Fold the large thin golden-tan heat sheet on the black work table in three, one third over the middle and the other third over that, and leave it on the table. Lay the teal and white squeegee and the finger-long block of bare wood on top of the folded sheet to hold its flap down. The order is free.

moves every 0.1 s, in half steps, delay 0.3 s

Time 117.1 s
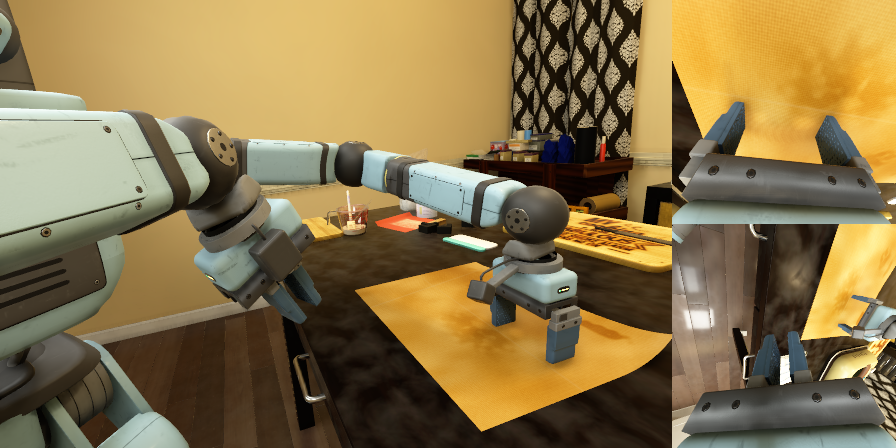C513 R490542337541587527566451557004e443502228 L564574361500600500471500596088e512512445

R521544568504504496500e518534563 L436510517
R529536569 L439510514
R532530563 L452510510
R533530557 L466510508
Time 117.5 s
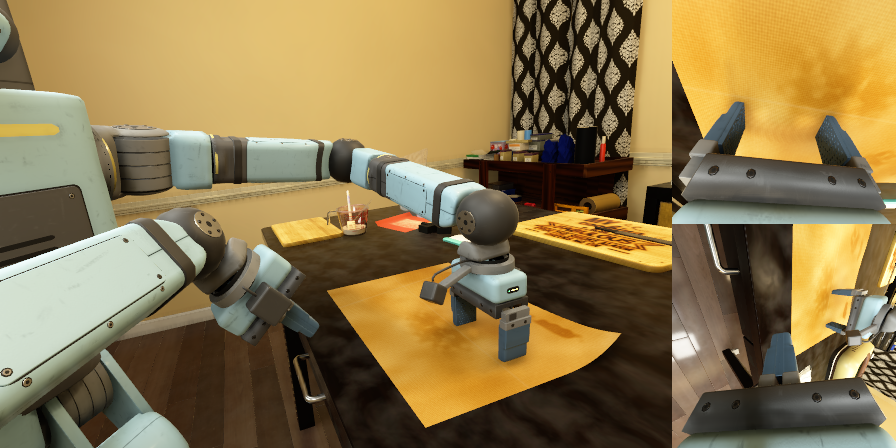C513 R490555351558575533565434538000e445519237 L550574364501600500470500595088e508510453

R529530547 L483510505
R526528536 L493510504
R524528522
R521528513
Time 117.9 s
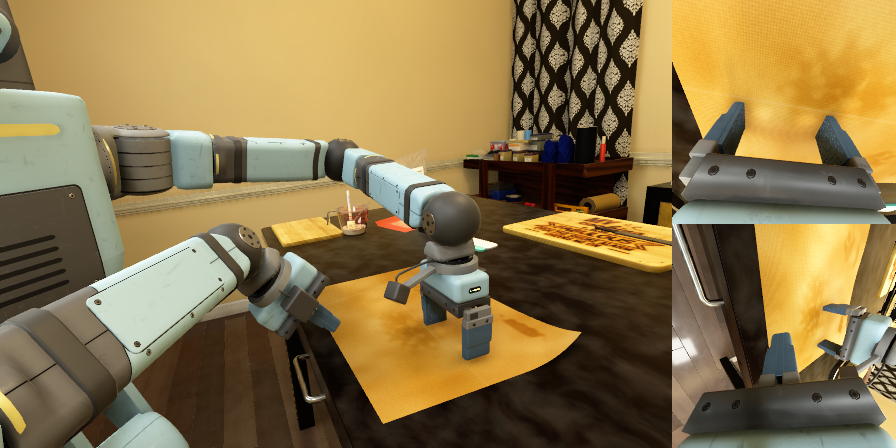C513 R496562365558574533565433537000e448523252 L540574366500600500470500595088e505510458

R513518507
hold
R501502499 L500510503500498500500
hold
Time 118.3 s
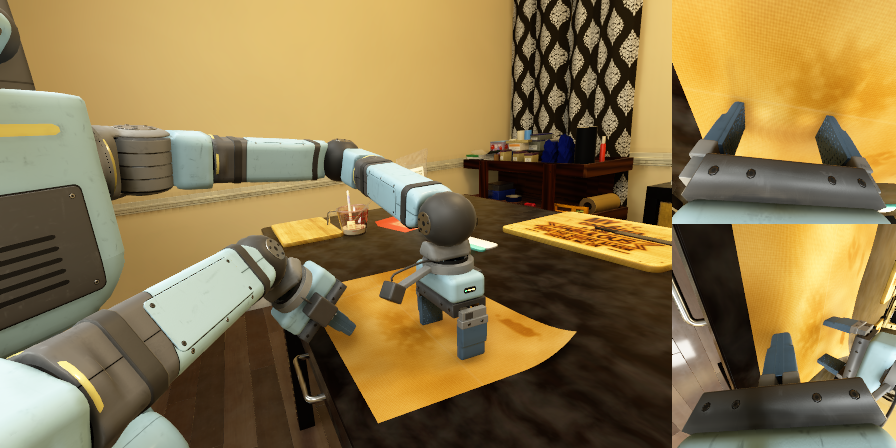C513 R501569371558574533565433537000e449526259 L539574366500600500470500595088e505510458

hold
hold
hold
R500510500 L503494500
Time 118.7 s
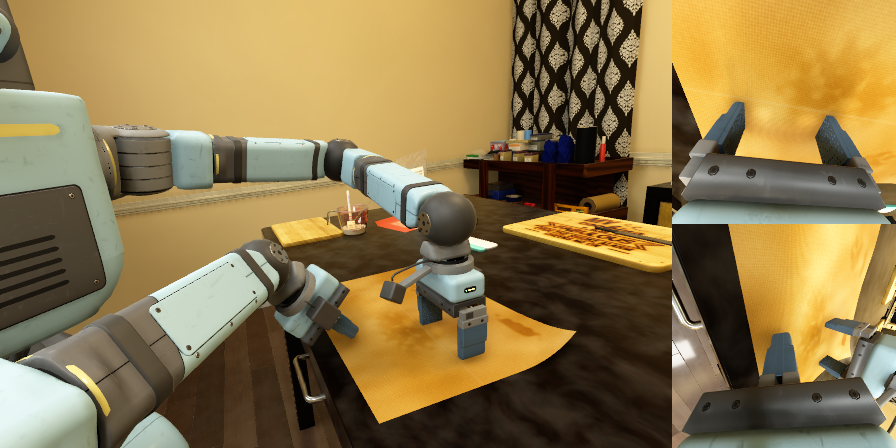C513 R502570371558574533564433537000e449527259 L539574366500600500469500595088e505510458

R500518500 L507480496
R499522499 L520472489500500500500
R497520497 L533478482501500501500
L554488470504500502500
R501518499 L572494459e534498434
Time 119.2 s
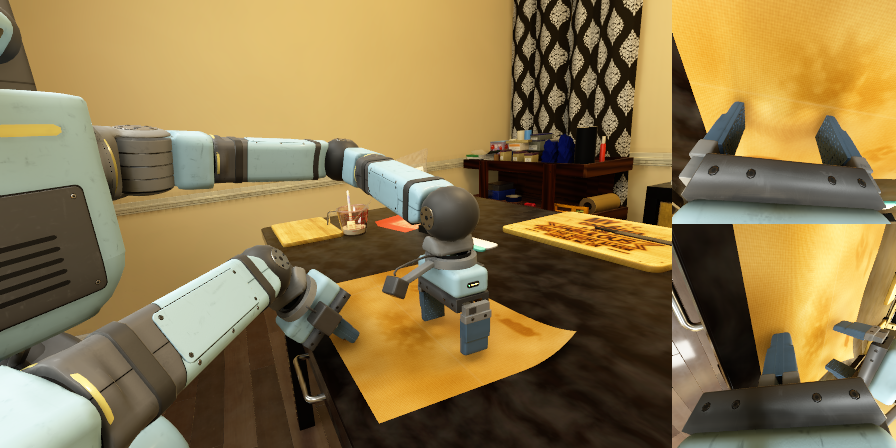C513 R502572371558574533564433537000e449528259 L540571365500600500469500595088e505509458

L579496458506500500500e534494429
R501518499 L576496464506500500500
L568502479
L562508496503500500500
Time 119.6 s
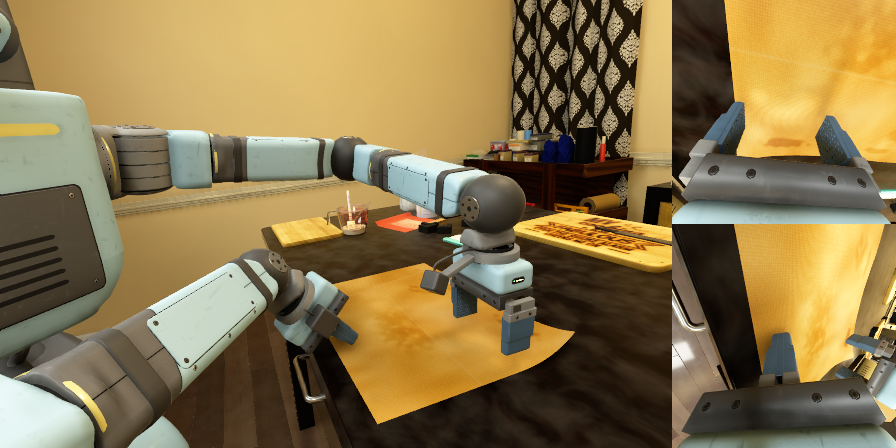C513 R501572371559573534564432536000e448529259 L553568358499600503469497595088e510509449

L555512511503500500500
R501518499 L548514518503500500500
L534520518
L517522517
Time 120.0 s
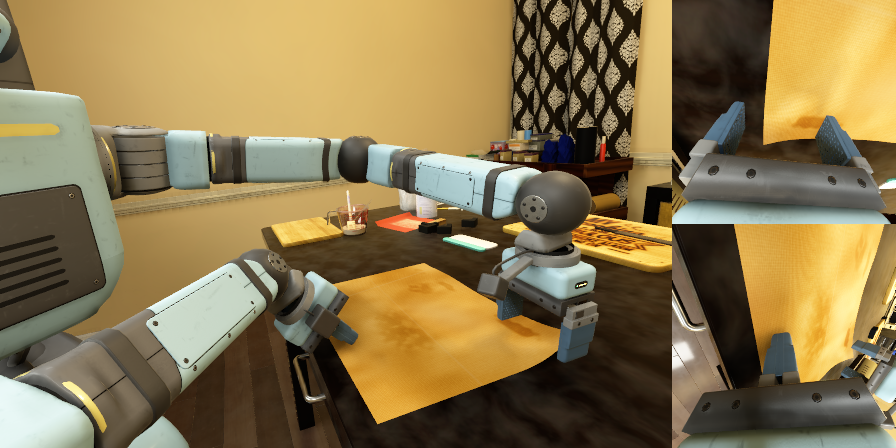C513 R501572371559573534564432536000e448529259 L567569355498600506470494595088e515509437

L502514523504500502500
L495504527511500503500
L491496528517500506500
L489492527521500508500
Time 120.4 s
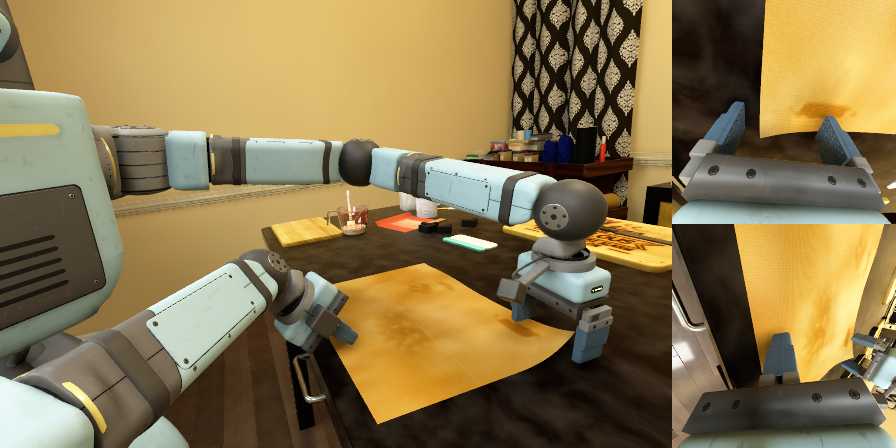C513 R501572371559573534564432536000e448529259 L572572359498600507469493595088e515511435

L485488522525500509500
L481482515529500511500e509476478
L473478506532500511500e511480471
L465472498535500511500e512480464
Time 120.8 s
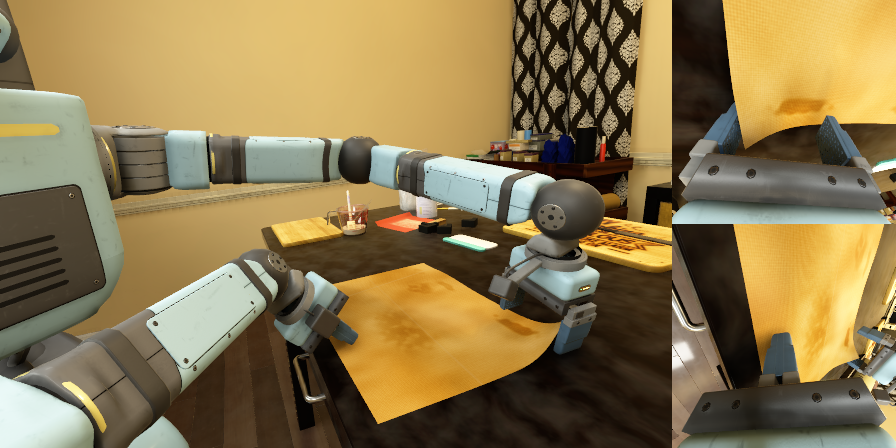C513 R501572371559573534564432536000e448529259 L570571365494598521470478593088e515509436

L455470490535500511500e512466461
Re498506504 L448468486534500512500e512452458
Re498504504 L440468483534500512500e510444455
L435470481532500511500e507442455
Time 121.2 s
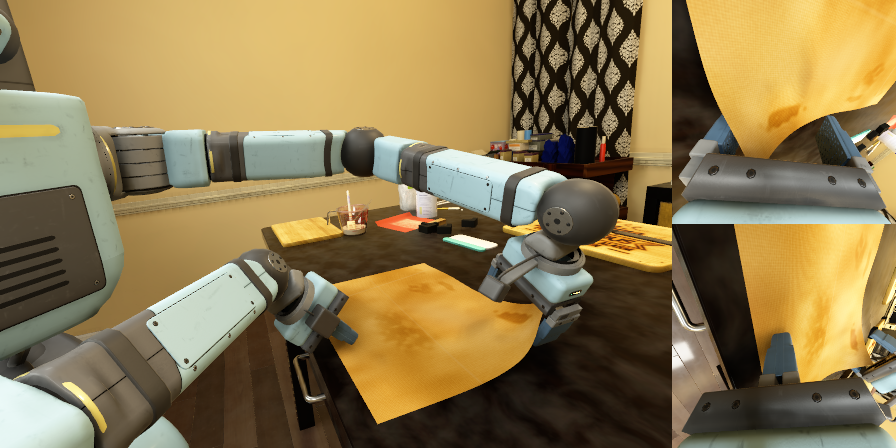C513 R501572371559573534564432536000e448529259 L563565366487589544473454584088e517505430

L435474479527500511500e505446453
L435478479522498509500e502454459
L445484483515498505500e501464469
L458490488510500504467e499470479
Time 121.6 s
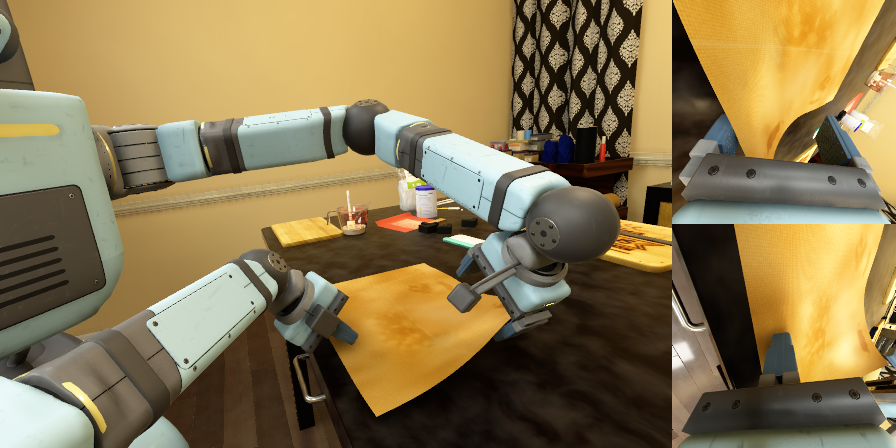C513 R501572371559573534564432536000e448529259 L549558362481574564477433570088e519494420

L476494492503500503500e499478487
L490498496497500500460e497482500
L497500503493500498464e498490507
L500498506490500498460e498494516
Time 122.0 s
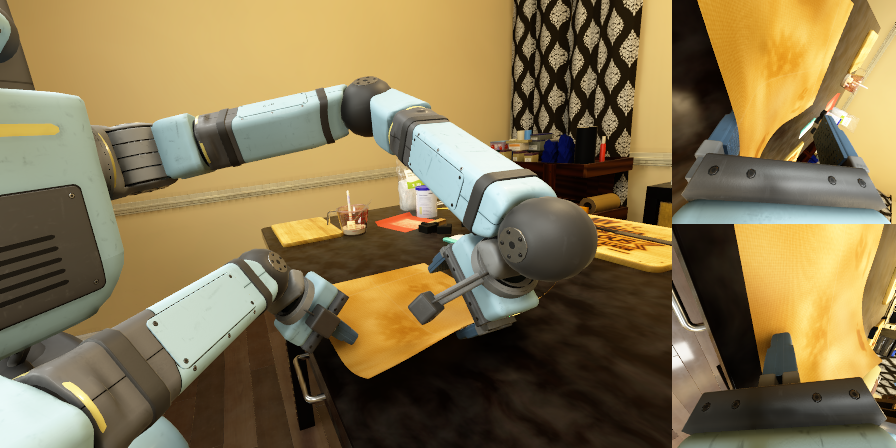C513 R501572371559573534564432536000e448529259 L538554359478566572480425563071e520485413

L500496506489500497476
L501494504487500495500
L501494504485500495500
L501494504482500495500
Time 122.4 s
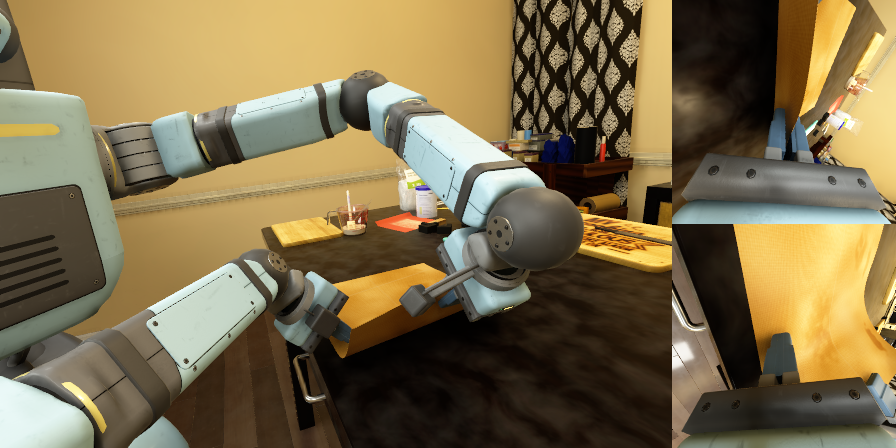C513 R501572371559573534564432536000e448529259 L537553359479570568479429567002e519482415

L501498504486500497500
hold
hold
hold
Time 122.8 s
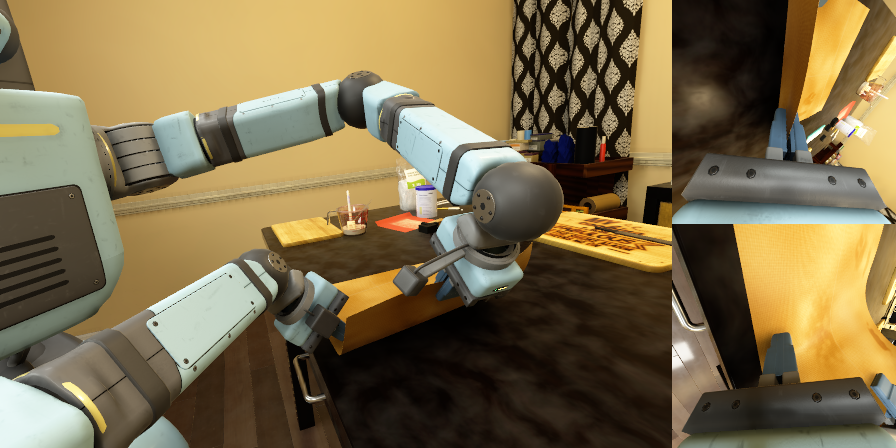C513 R501572371559573534564432536000e448529259 L536552360482578559476438575002e518481422

hold
hold
L504504502
hold
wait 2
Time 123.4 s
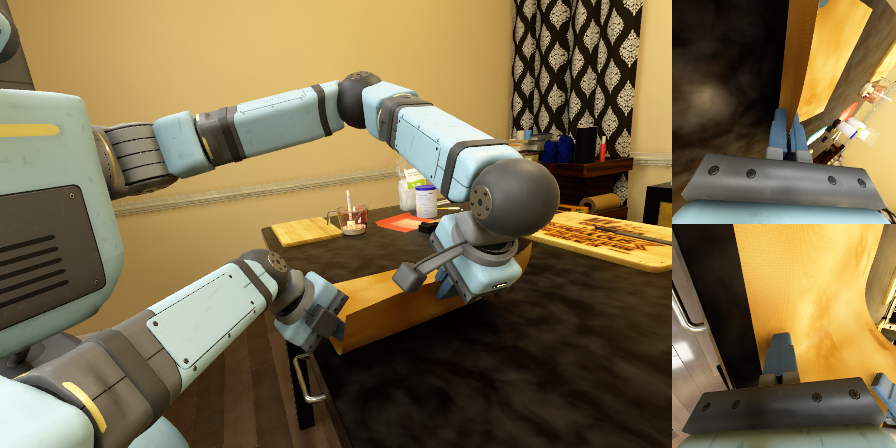C513 R501572371559573534564432536000e448529259 L536552360482579559476439575002e518481423

L501498504480500494500
L500494508461500488500
L498490516449500485500
R501518499 L498490516447500482500e464502607
L498490518445500483500
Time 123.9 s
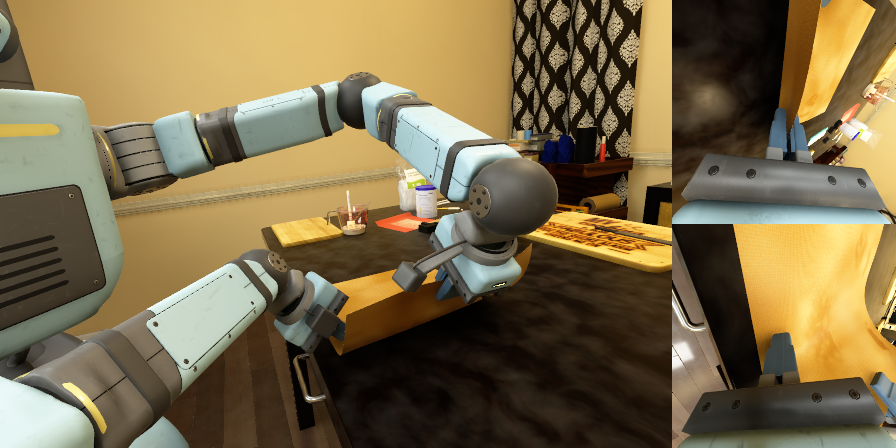C513 R501572371559573534564432536000e448529259 L536552360483582554475443578002e517481426

L497490520445500483500
L497492523444500482500
L495494527444500482500
L492496532445500483500
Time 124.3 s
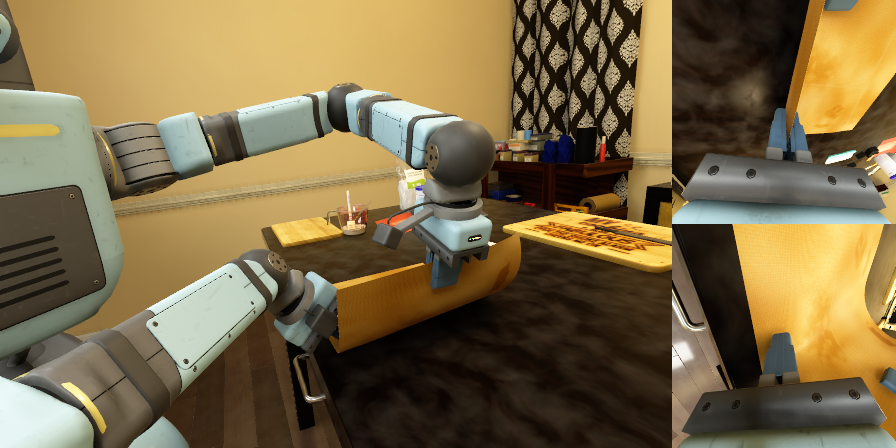C513 R501572371559573534564432536000e448529259 L535549364494598519470481594002e510482449

L492498538445500483500
L491504542448500483500
L489514546451500483500
L488526548459500486500
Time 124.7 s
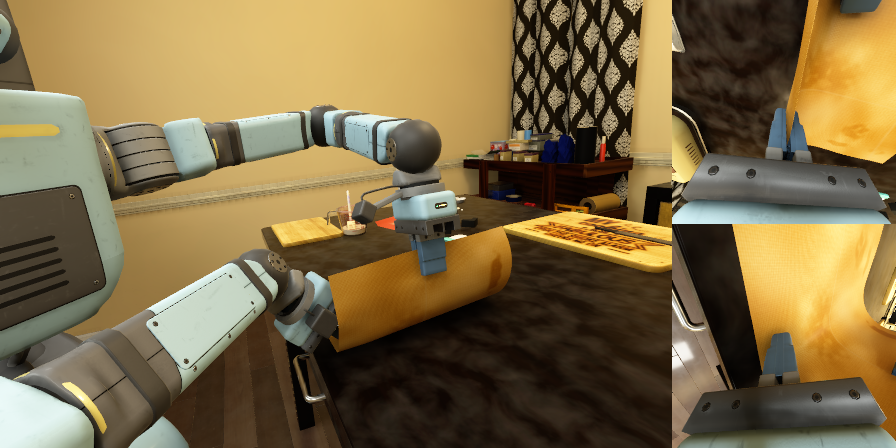C513 R501572371559573534564432537000e448529259 L533548369508597477471524593002e495490473

L487538551468500489500
L490546545473500492500
L491552539479500495500
L494558528489500497500
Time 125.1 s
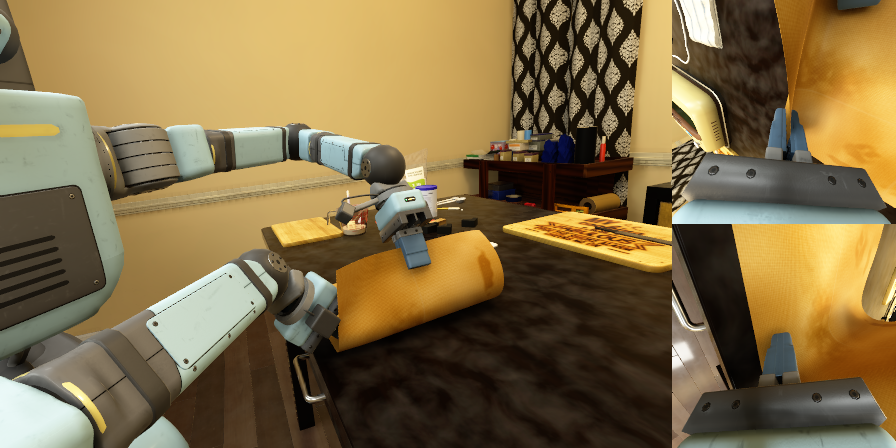C513 R501572371559573534564432536000e448529259 L530550379518581445476558578002e475497491

L497560520499500499500
L500554511504500502500
L501546507506500503500
L501538504506500503500
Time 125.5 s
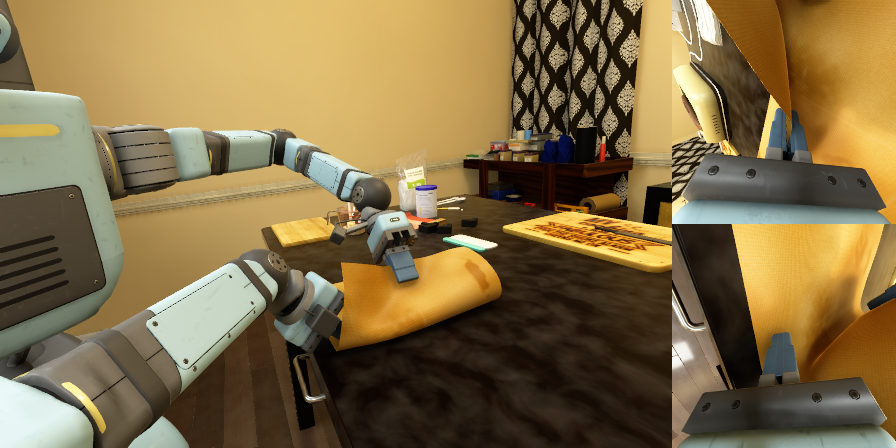C513 R501572371559573534564432536000e448529259 L528561387522571433479571568002e464499497

R501516499 L503534503506500503500
R494502497 L501522501
R485488493
R464482488 L501512501
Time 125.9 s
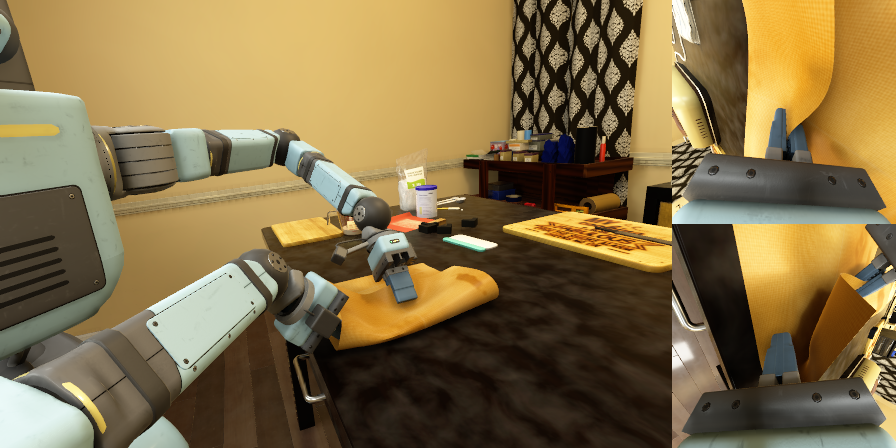C513 R501572371559573534564432536000e448529259 L527571389521573435478568570002e467499496

R445480483
R454460483
R476434487 L501512501503500500500
R503422494
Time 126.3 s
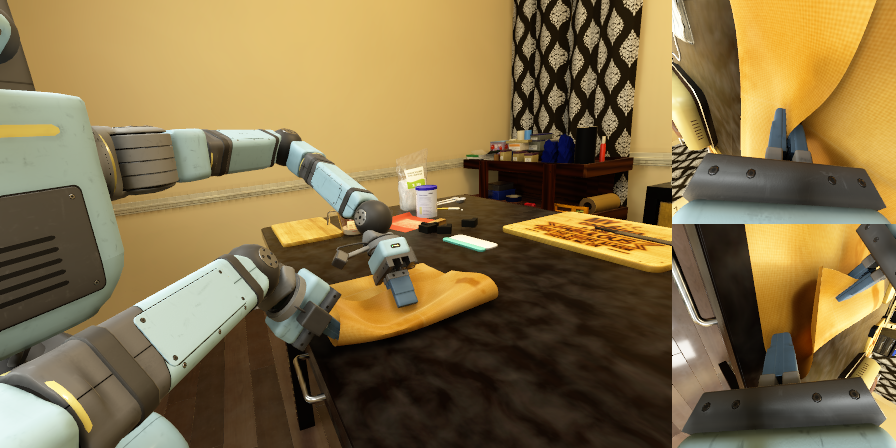C513 R497570369558574533564433537000e448528256 L527572389520574435478568570002e467499496

R525424503
R551458513
R566498517
R555534511
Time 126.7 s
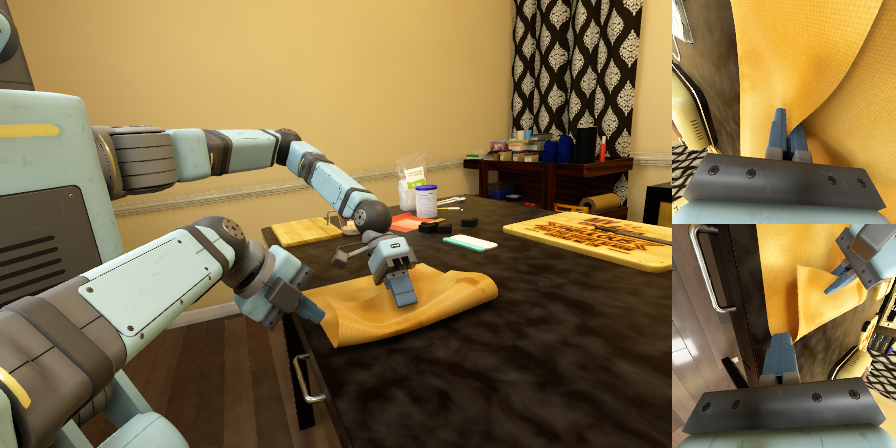C513 R491557366558574533564433537000e449521252 L527572389521574436478568570002e467499496

R531556504
R513566496
R503564492
R500550489
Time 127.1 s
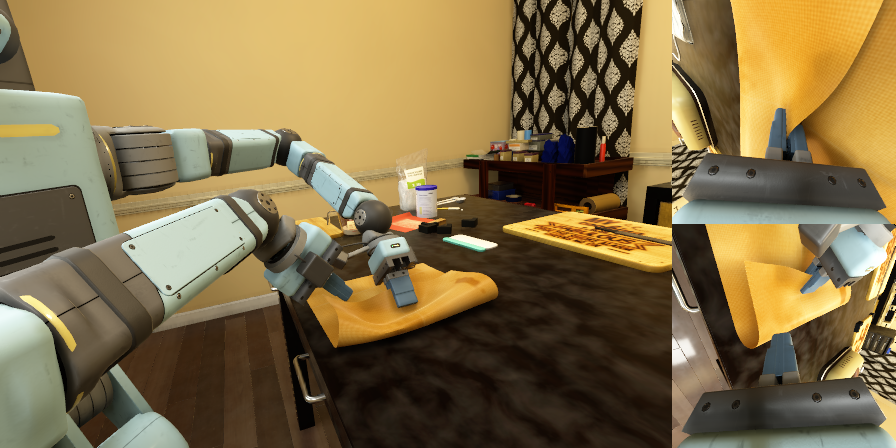C513 R502554369558574533565433537000e451519256 L527572389521574436478568570002e467499496

R502540484
R503530483
R503528483
R504526490
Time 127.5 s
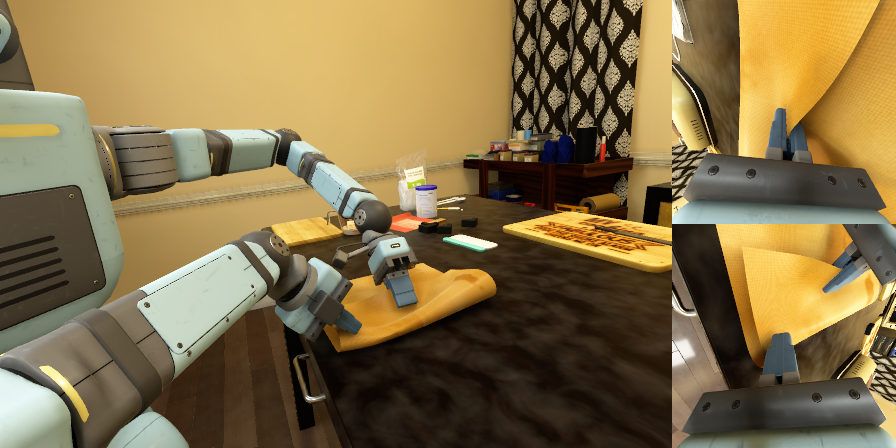C513 R503567367558574533564433537000e449525256 L527572389521574436478568570002e467499496

R504522496
R503518497
hold
hold
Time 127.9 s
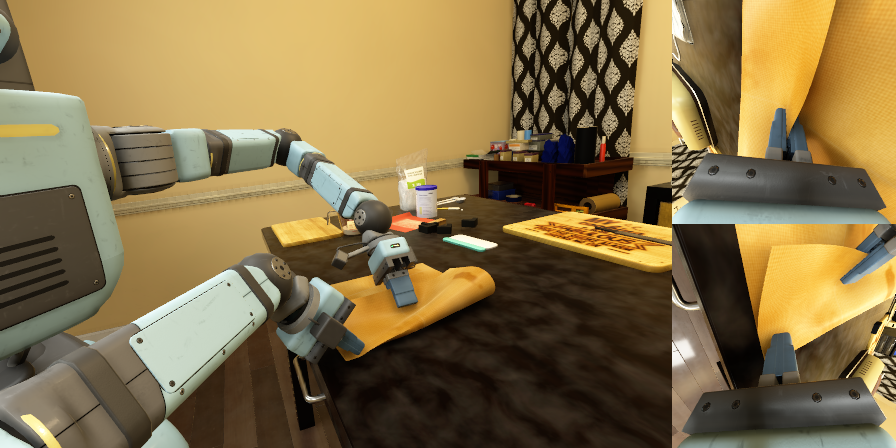C513 R503572364558574534564433537000e447528253 L527572389521574436478567570002e467499496

L500500508501500501511
L495490518501500501514
L489488538
L485490556e436502528
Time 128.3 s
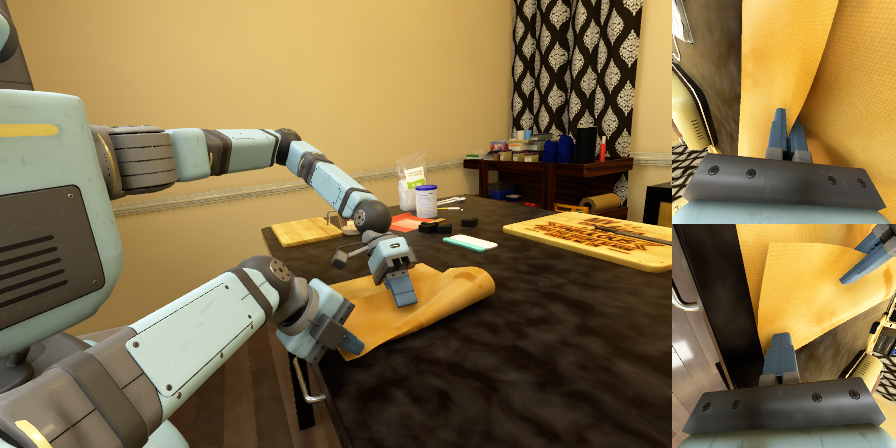C513 R503572364559573534563432536000e447528253 L527572389521574436478567570002e467499496

L477486569e417506535
L471480571500504500495e410510533
L469458549506526497500
L468434519511552495491
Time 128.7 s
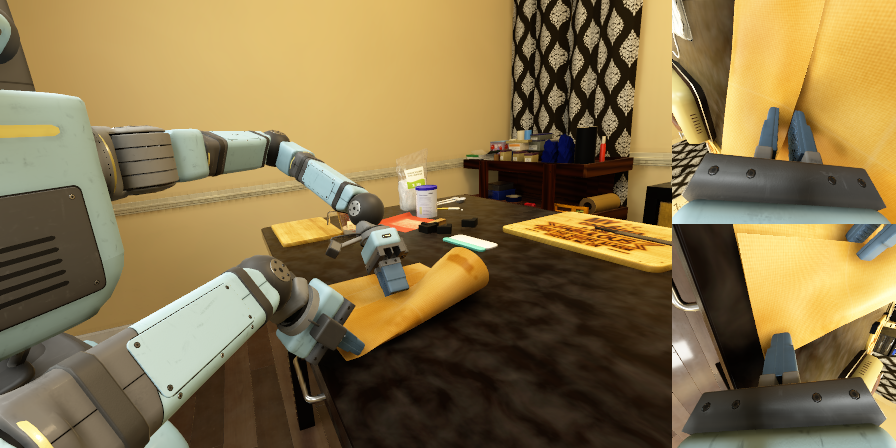C513 R503572364559573534564432536000e447529253 L524569399521574436478567571016e458499500

L468416495514566495500
L468412478514572495495
L478430460514574495500
L490452443514572495500
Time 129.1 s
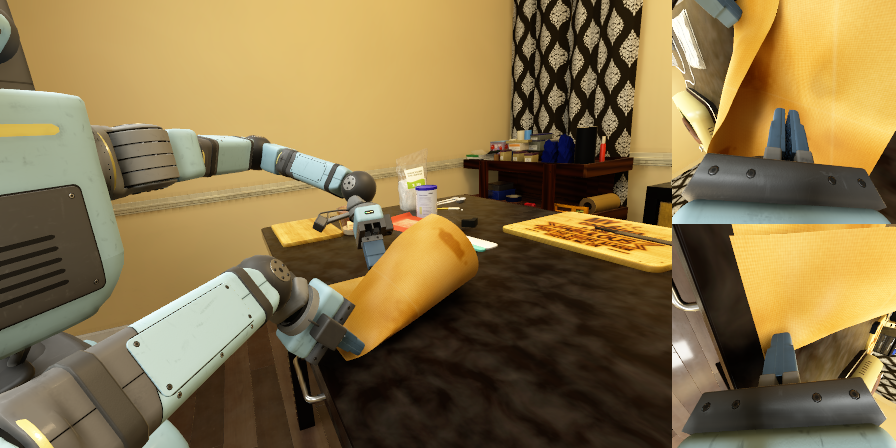C513 R503572364559573534564432536000e447528253 L517557407507577437499563577003e444501505

L499472426514572495500
L505484418514572495500
L509490411514572495500
L511494410514570495500e627466401
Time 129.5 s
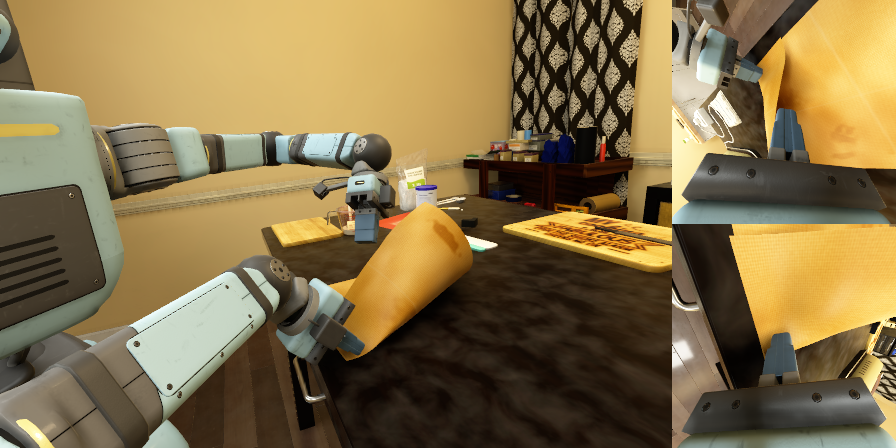C513 R503572364559573534564432536000e447528253 L512543398479584450544554572000e457499501

L510504421513562493500
L510518435510552493500
L504554452506530497500
L499584467
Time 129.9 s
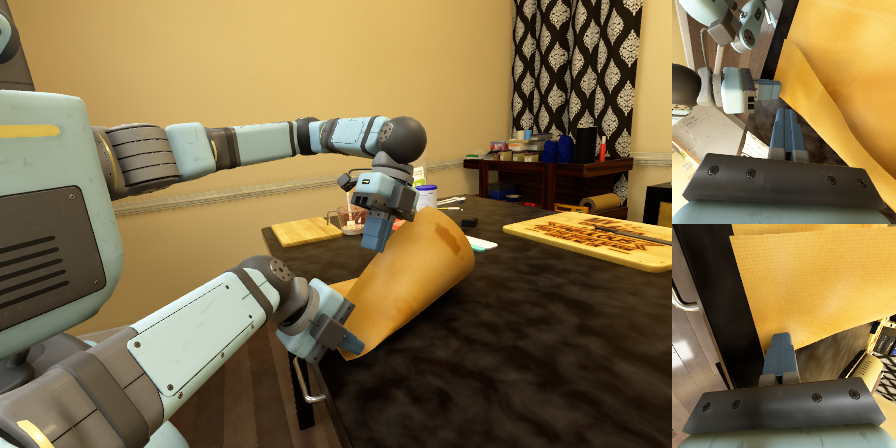C513 R503572364559573534564432536000e447529253 L513541379462589476578545544000e485494483

L500590483
L502582493
L503574494e510516488
L503566494e512510483
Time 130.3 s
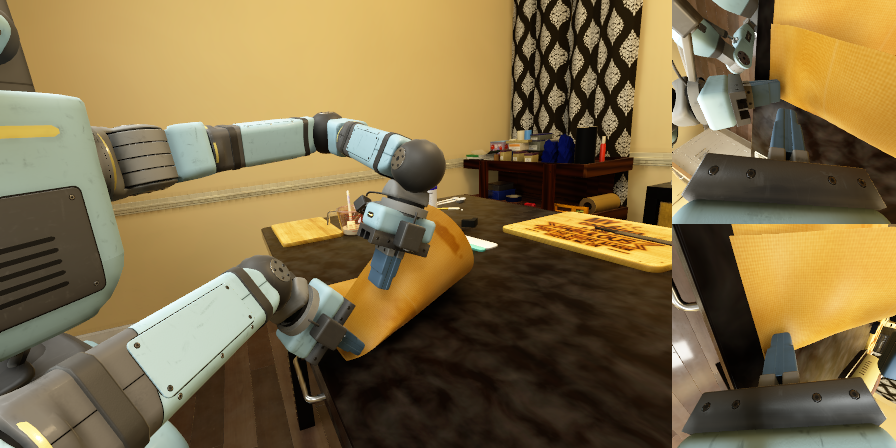C513 R503572364559573534564432536000e447529253 L513554369460591487586542529000e499493469

L509552497
L516538502
L531522506
L548510510
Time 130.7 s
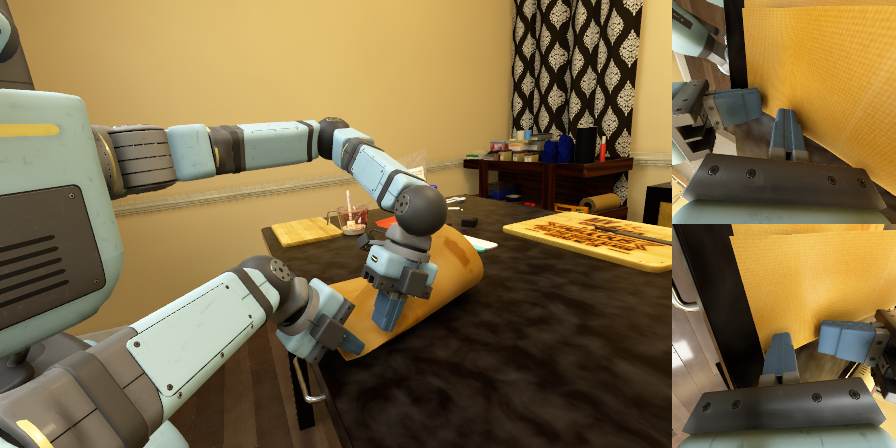C513 R503572364559573534564432536000e447528253 L514569368460591486586542530000e501497465

L558504511
L562502513
L563502517
L563502520
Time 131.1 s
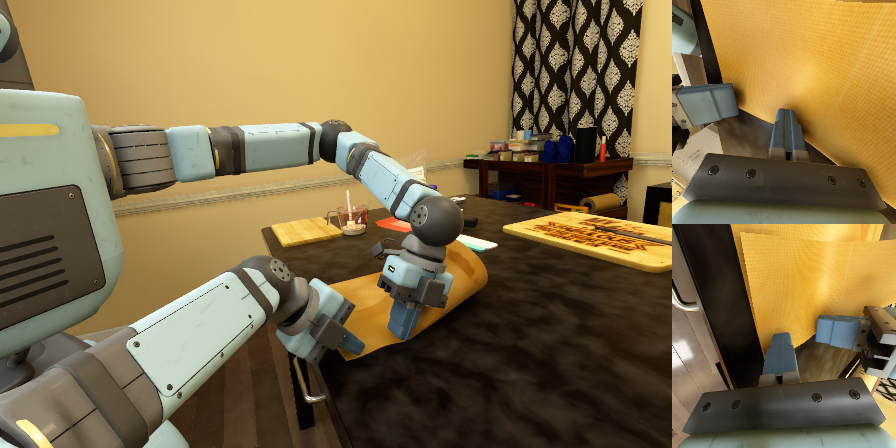C513 R503572364559573534564432536000e447528253 L521573369460591486586542530000e503499463

L567504521
L570504524e510496485
L572504526
L570502527
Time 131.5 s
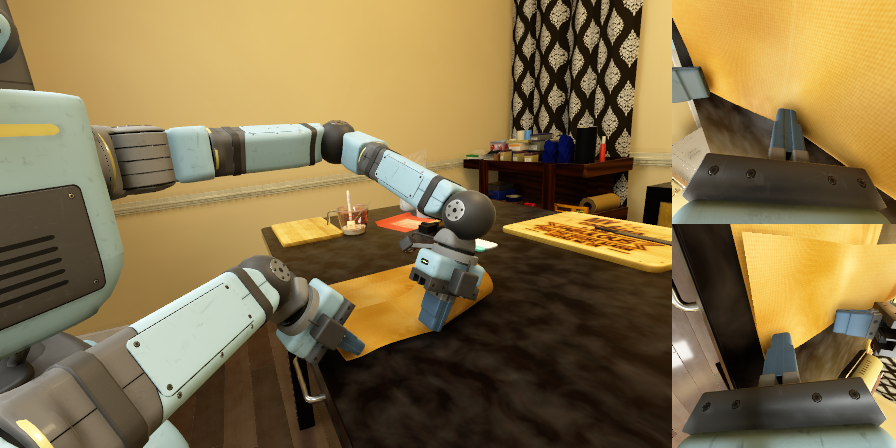C513 R503572364559573534564432536000e447528253 L534572373460591486586542530000e504499461

L569504526
L569504526
L562504521
L548506515
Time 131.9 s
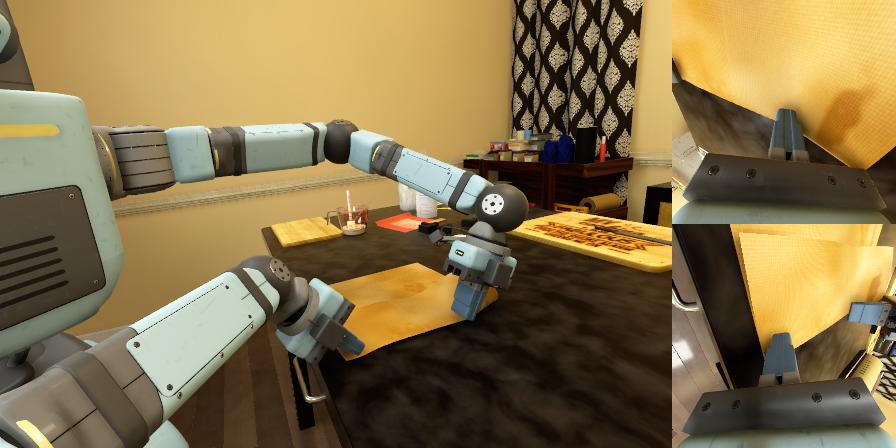C513 R503572364559573534564432536000e447529253 L550572379460591486586542530000e506499458

L528514509
L510520504e504500493
L503520503
L503514503
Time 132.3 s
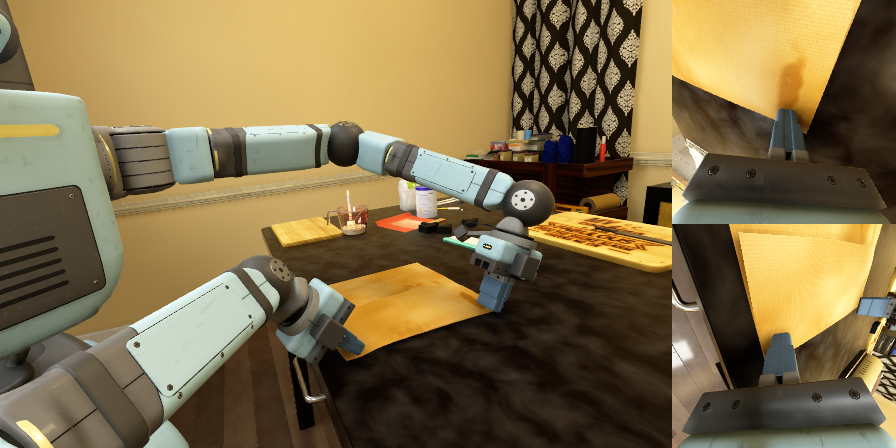C513 R503572364559573534564432536000e447529253 L561573383460591486586542530000e508501453

L503492503
L501470501
L501470499
hold
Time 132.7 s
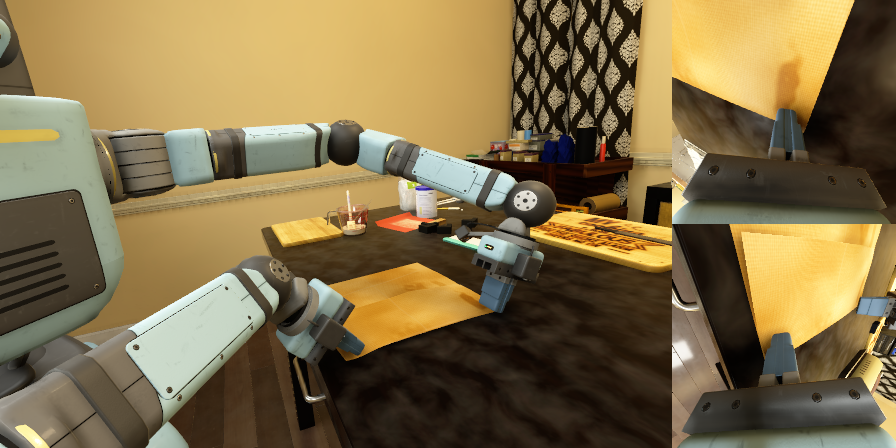C513 R503572364559573534564432536000e447529253 L561573383460591486586542530000e509500452

hold
hold
hold
L497488506503490500510
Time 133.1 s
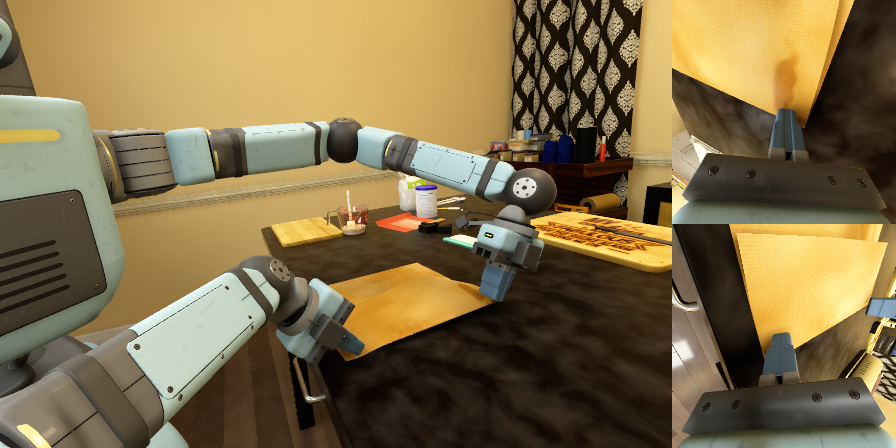C513 R503572364559573534564432536000e447529253 L561568383461591486586542530000e508499454

L490472512506476497518
L481454521509460495500
L475442526511448495517
L467438535514442495500
L458442543516440493513e443478571
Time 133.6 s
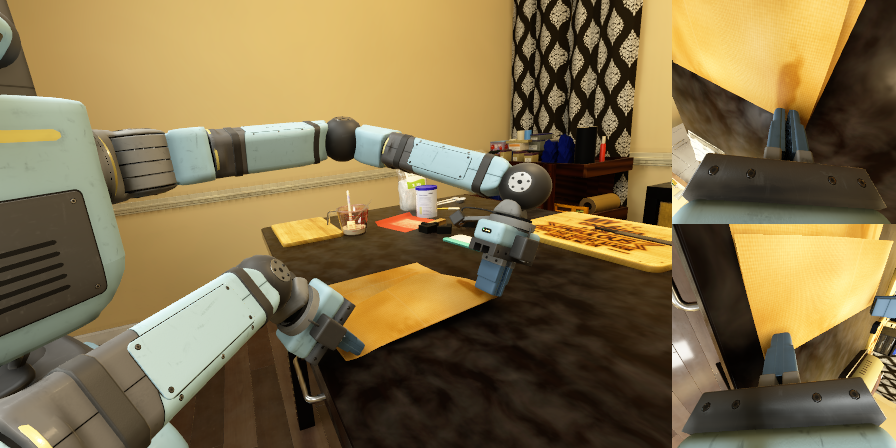C513 R503572364559573534564432536000e447529253 L560565384463592485583540538014e506497457

L457464544514438495500
L459490544514438495513
L456508550516438496500
L449516554514438495513
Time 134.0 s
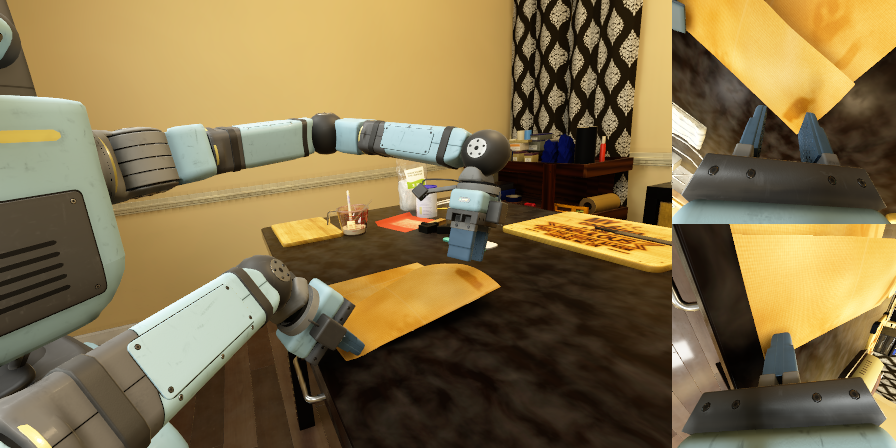C513 R503572364559573534564432536000e447529253 L552551392476595482561530573044e496493472

L445518558516438493500
L443518559516438493513
L451516553514438495500
L459518544514442495505
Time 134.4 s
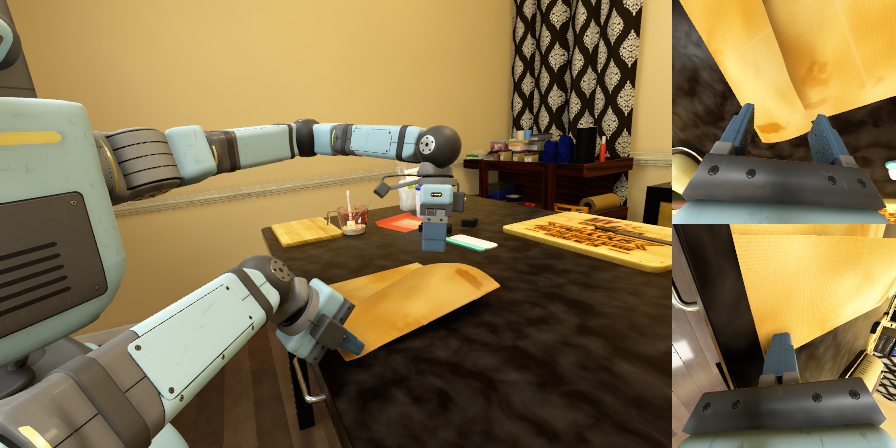C513 R503572364559573534564432536000e448529253 L542551402489598484521518596070e482495486

L464522540511456497500
L462528539507472499500
L461538540
L462548539500496500500
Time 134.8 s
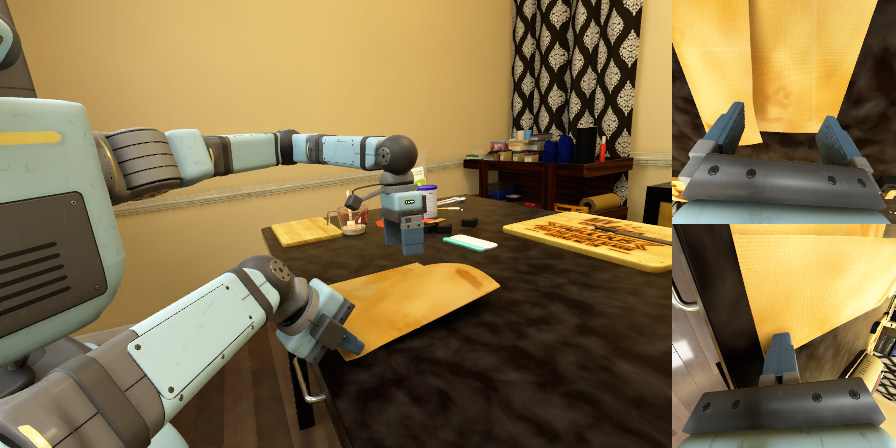C513 R503572364559573534564432536000e448529253 L530554414500600493476507597088e468500495

L470546532
L478538521
L490522510
hold
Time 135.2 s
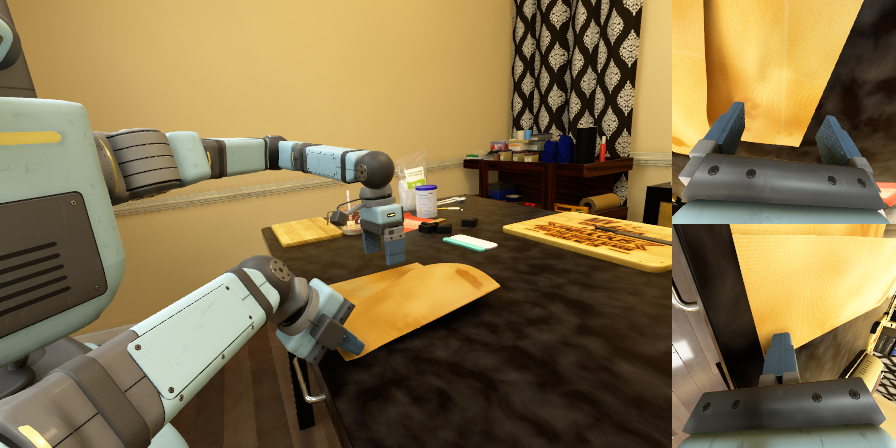C513 R503572364559573534564432536000e448529253 L521562423503600496464505593088e457503501

hold
L503502500
L503504500
L503512500501500501500
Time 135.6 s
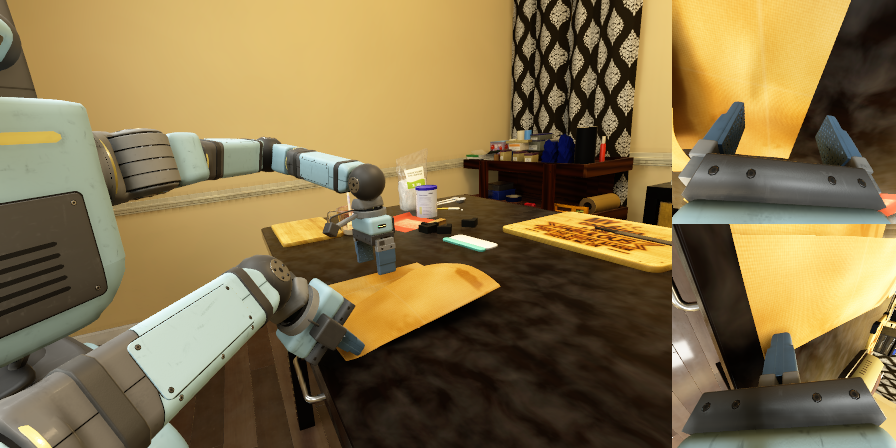C513 R503572364559573534564432536000e448529253 L518566426502600496464505593088e453503502

L501522501
L501526501
L501526501
L501524501
L503522500
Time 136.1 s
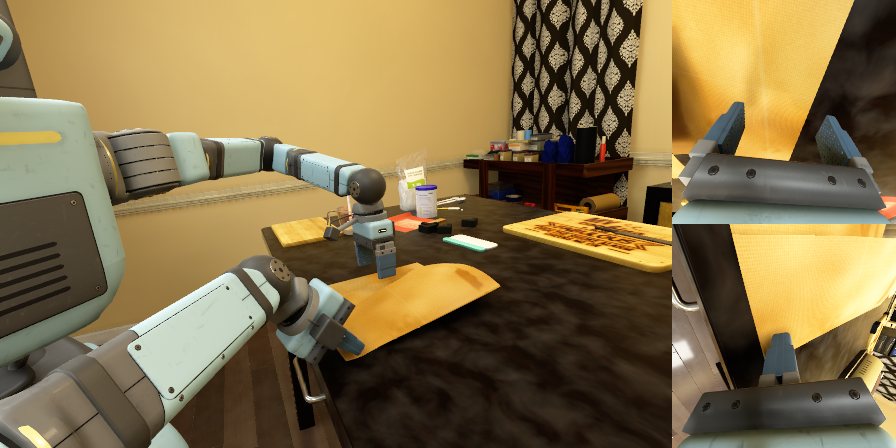C513 R503572364559573534564432536000e448529253 L518569426502600496464504593088e454503502

L506514492501500501500
L509508483
L512506478
L513506476497500500500
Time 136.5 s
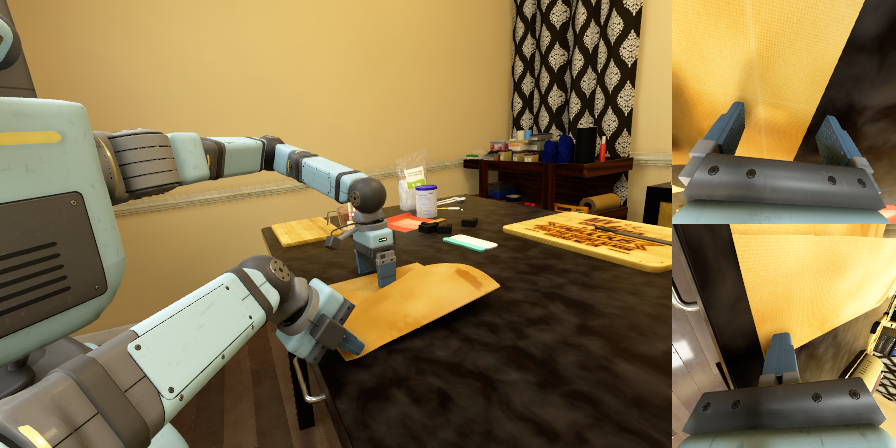C513 R503572364559573534564432536000e448529253 L518574426502600497464504593089e455503502

L513506476
L512506475
L512506475
L512506478
